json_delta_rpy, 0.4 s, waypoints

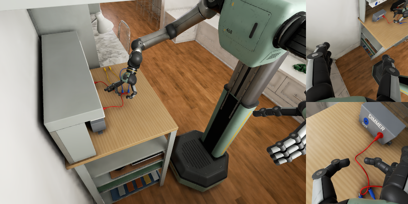R 620 -205 74, 51 43 -75, 77 -62 17, 32, tips 0 -26 129, 23 102 129, 0 24 131, -23 96 135. L 386 403 414, 65 -34 -68, -56 -82 -13, 126, tips 0 76 145, 23 -74 147, 0 -74 147, -23 -74 147. Base. Camera 788 517 783, -32 -63 -71, -91 41 5

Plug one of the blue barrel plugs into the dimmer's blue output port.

{"right": {"position": {"x": -42.8, "y": -40.9, "z": -0.1}, "rotation": {"roll": 0.9, "pitch": 1.3, "yaw": 11.3}, "thumb": {"thumb_x": 0.0, "thumb_y": 0.4, "thumb_z": 0.4}, "index": {"index_x": 0.0, "index_y": 0.1, "index_z": -0.3}, "middle": {"middle_x": 0.0, "middle_y": 0.1, "middle_z": -0.1}, "ring": {"ring_x": 0.0, "ring_y": 4.5, "ring_z": -4.1}}, "left": {"position": {"x": 0.1, "y": -0.3, "z": 0.0}}, "base": {"forward": 0.2, "left": 0.0, "turn_left": 0.0}}
